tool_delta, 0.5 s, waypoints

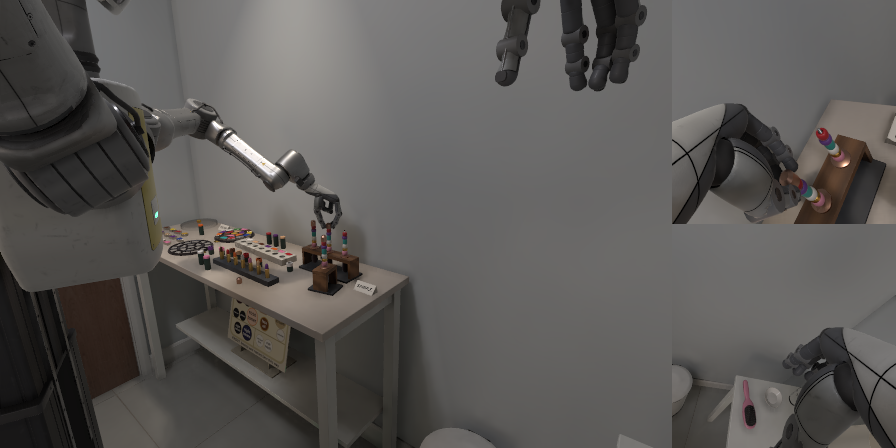R 199 -40 359, 0 100 0, 91 0 42, 104, tips 9 -10 133, 25 112 135, 7 113 135, -11 113 131. L -36 327 1151, 0 100 0, -96 0 -29, 12, tips 16 -37 134, 26 -66 135, 7 -64 135, -11 -46 60. Base. Camera 1298, -1 27 96, 100 2 0

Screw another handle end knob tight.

R500500500t500500500 L502499501500500384507t500504499i500496500m500496500r500501500 B500500500
